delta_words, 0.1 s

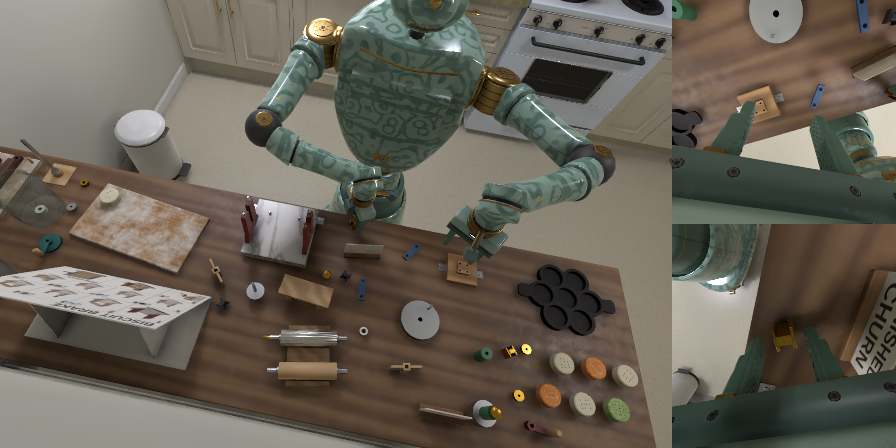R 135 970 555, -1 100 0, 33 0 -94, 44. L 353 768 369, 0 100 1, -73 -1 68, 60. Base. Camera 1014, 7 87 48, 100 -8 0

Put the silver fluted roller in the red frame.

R right 1 down 12 tipaway 0 L right 0
